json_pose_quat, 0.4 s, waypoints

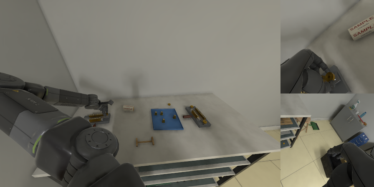R 318 -388 312, 1 0 -100, 100 0 1, 96, tips 15 -12 123, 21 106 124, 4 106 125, -13 107 122, -28 104 102. L 122 655 62, -1 0 -100, -52 -85 0, 10, tips 16 -29 124, 16 -62 125, 7 -45 63, -10 -42 56, -22 -42 51. Base. Head 56 32. Camera 51 74 576, 47 70 -54, 82 -57 -2
{"right": {"position": [0.318, -0.388, 0.312], "rotation": [0.003, 0.706, 0.708, 0.002], "gripper": 0.096, "thumb": [0.015, -0.012, 0.123], "index": [0.021, 0.106, 0.124], "middle": [0.004, 0.106, 0.125], "ring": [-0.013, 0.107, 0.122], "little": [-0.028, 0.104, 0.102]}, "left": {"position": [0.122, 0.655, 0.062], "rotation": [0.002, 0.962, -0.272, -0.002], "gripper": 0.010, "thumb": [0.016, -0.029, 0.124], "index": [0.016, -0.062, 0.125], "middle": [0.007, -0.045, 0.063], "ring": [-0.010, -0.042, 0.056], "little": [-0.022, -0.042, 0.051]}, "base": [0.000, 0.000, 0.000], "head": [0.969, 0.561]}

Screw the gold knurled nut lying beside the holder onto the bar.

{"left": {"position": [0.122, 0.656, 0.060], "gripper": 0.000, "thumb": [0.017, -0.046, 0.119], "index": [0.018, -0.045, 0.119], "ring": [-0.010, -0.043, 0.056], "little": [-0.022, -0.042, 0.050]}}
